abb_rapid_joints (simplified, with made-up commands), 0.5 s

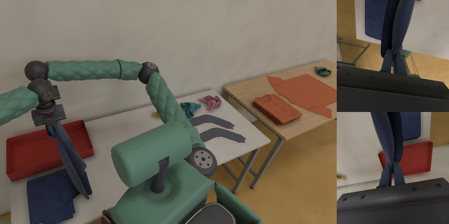R joints 106 20 -82 97 106 -101 -86, 708 81 1288, 0 0 -100, 26 97 0, 8. L joints 127 44 -101 123 119 -89 62, 571 119 1288, 0 0 -100, -25 -97 0, 8. Torso joints 700. Base. Camera -188 267 1990, 51 -57 -65, -69 -72 9
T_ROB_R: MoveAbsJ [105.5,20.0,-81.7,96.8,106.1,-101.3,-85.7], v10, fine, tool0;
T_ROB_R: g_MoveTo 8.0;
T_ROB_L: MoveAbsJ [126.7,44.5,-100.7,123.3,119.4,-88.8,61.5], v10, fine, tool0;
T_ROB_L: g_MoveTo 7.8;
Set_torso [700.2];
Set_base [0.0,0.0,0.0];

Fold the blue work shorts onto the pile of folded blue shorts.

T_ROB_R: MoveAbsJ [105.2,17.0,-81.8,94.5,105.4,-100.9,-85.1], v80, fine, tool0;
T_ROB_R: g_MoveTo 5.5;
T_ROB_L: MoveAbsJ [127.2,47.7,-101.9,124.0,118.7,-89.6,59.2], v80, fine, tool0;
T_ROB_L: g_MoveTo 5.0;
Set_torso [699.3];
Set_base [0.1,0.0,0.0];
